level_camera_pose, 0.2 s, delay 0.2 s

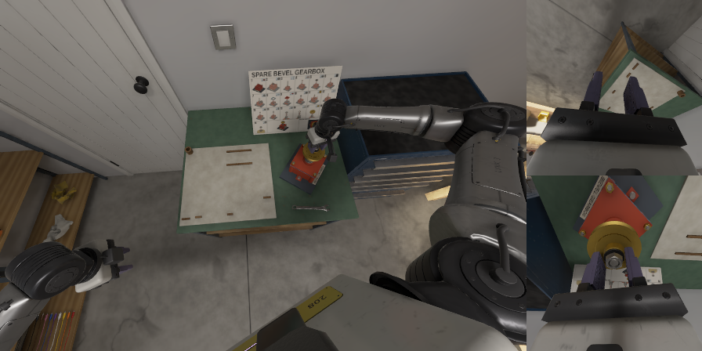R 207 594 363, 0 100 0, -95 0 -32, 33. L -385 529 -38, 0 100 0, -44 0 90, 36. Base. Head -28 68. Camera 1627, 0 93 37, 100 0 0
R552649341500600500405500468033 L404632241500600500456500590036 B500500500 E500500

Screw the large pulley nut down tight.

R552649341500600500418500443016 E501500
